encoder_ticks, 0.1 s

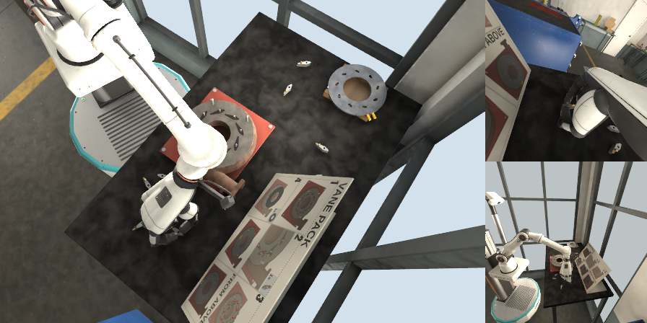R joints -11 40 78 -70 79 105, 771 -27 16, 24 -7 -97, 0 -100 8, 0, tips 24 51 154, 26 79 157, 9 62 91, -14 58 82, -31 59 74. Torso joints 437. Base. Camera 940 62 881, -27 17 -95, 54 84 0
1921,2503,2935,1247,2943,3240,0,24,51,154,26,79,157,9,62,91,-14,58,82,-31,59,74,437,0,0,2048

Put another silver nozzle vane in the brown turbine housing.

1911,2434,2991,1251,2936,3213,0,24,53,153,26,76,155,9,63,92,-15,60,82,-30,58,74,437,0,0,2048
